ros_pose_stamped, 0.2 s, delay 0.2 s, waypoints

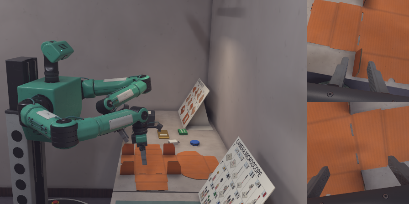R 608 -193 92, 14 3 -99, 27 -96 1, 110. L 464 -1 98, 51 13 -85, 27 -96 1, 36. Base. Camera 968 -1653 757, -21 94 -26, 98 22 2
right_pose: {position: {x: 0.6083, y: -0.1933, z: 0.0915}, orientation: {x: -0.988, y: -0.136, z: -0.071, w: 0.007}}
right_gripper: {position: 0.1100}
left_pose: {position: {x: 0.4635, y: -0.0010, z: 0.0979}, orientation: {x: -0.953, y: -0.130, z: -0.273, w: 0.033}}
left_gripper: {position: 0.0360}
base: {forward: 0.0000, left: 0.0000, turn_left: 0.000}

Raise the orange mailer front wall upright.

right_pose: {position: {x: 0.6162, y: -0.1905, z: 0.0845}, orientation: {x: -0.988, y: -0.136, z: -0.076, w: 0.010}}
left_pose: {position: {x: 0.4637, y: -0.0007, z: 0.0917}, orientation: {x: -0.950, y: -0.130, z: -0.283, w: 0.034}}
base: {forward: -0.0002, left: -0.0003, turn_left: 0.000}
